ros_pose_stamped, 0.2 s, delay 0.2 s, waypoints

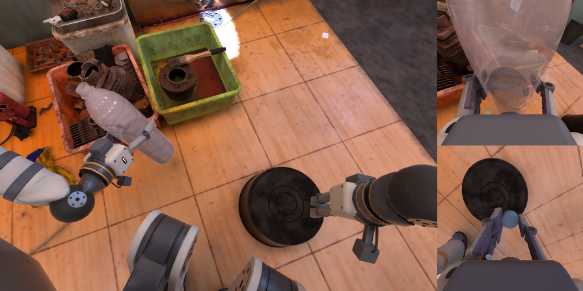R 363 -178 259, 0 0 -100, 21 -98 0, 31. L 361 321 246, 91 15 -39, 28 -91 31, 75. Camera 233 24 729, 33 15 -93, 42 -91 0
right_pose: {position: {x: 0.3626, y: -0.1775, z: 0.2591}, orientation: {x: -0.994, y: -0.105, z: 0.000, w: 0.000}}
right_gripper: {position: 0.0306}
left_pose: {position: {x: 0.3614, y: 0.3207, z: 0.2460}, orientation: {x: 0.806, y: 0.208, z: 0.552, w: 0.048}}
left_gripper: {position: 0.0747}

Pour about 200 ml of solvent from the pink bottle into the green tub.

right_pose: {position: {x: 0.3621, y: -0.1998, z: 0.3091}, orientation: {x: -0.982, y: -0.187, z: 0.002, w: 0.000}}
right_gripper: {position: 0.0003}
left_pose: {position: {x: 0.4400, y: 0.2472, z: 0.2560}, orientation: {x: 0.795, y: 0.226, z: 0.541, w: 0.156}}
left_gripper: {position: 0.0697}
